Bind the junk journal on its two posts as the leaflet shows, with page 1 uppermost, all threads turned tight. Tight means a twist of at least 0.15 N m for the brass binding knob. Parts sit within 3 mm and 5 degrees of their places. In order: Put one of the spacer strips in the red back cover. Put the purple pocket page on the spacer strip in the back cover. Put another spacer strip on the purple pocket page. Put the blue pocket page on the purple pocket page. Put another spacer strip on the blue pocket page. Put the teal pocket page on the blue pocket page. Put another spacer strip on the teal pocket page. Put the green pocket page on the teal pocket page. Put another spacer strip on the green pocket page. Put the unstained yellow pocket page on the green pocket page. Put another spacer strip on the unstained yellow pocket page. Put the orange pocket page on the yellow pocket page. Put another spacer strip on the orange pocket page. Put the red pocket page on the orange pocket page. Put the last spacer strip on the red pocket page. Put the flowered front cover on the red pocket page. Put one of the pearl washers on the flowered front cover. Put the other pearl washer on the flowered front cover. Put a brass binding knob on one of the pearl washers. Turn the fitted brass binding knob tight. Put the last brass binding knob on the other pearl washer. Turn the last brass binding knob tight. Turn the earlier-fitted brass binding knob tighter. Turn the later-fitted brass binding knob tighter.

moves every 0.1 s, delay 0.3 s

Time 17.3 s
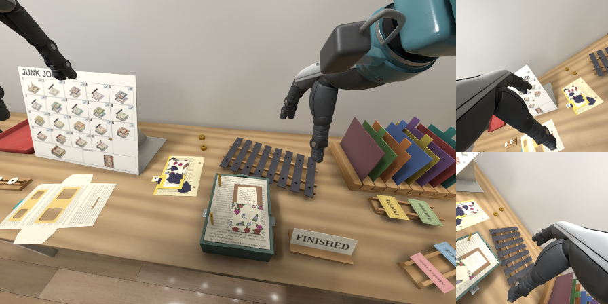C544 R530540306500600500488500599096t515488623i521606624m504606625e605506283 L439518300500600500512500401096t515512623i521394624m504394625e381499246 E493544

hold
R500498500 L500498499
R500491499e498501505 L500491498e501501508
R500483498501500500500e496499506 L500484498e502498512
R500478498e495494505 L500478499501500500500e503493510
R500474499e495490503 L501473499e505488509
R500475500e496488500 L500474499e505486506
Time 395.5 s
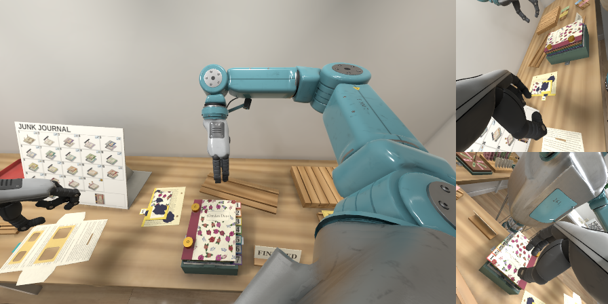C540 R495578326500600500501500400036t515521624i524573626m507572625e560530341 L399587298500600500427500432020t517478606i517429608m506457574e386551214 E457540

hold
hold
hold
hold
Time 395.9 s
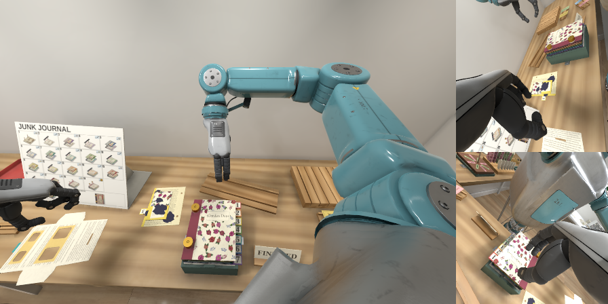C540 R495578326500600500502500400036t515521624i524573626m507572625e560530341 L399587298500600500427500432020t517478606i517429608m506457574e386551214 E457540

hold
hold
hold
hold
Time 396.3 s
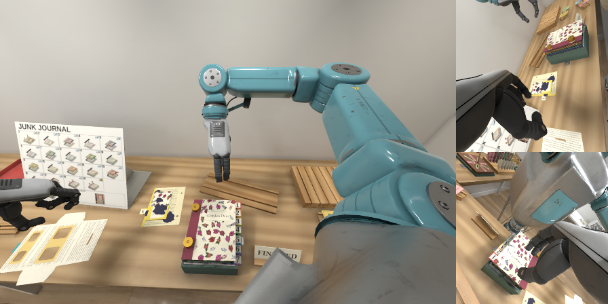C540 R495578326500600500502500400036t515521624i524573626m507572625e560530341 L399587298500600500427500432020t517478606i517429608m506457574e386551214 E457540

done
